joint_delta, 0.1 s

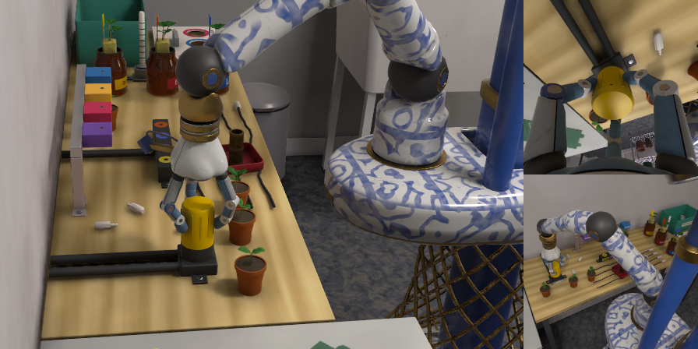R joints -44 38 -22 84 16 60 170, 519 259 88, 0 0 -100, -88 -48 0, 46, tips 0 -29 145, 32 9 146, -20 23 145. Torso joints 467. Camera 691 1384 761, -21 -86 -46, -98 21 5

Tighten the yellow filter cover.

R499498500502499500500485t501515494i471493488m518479489
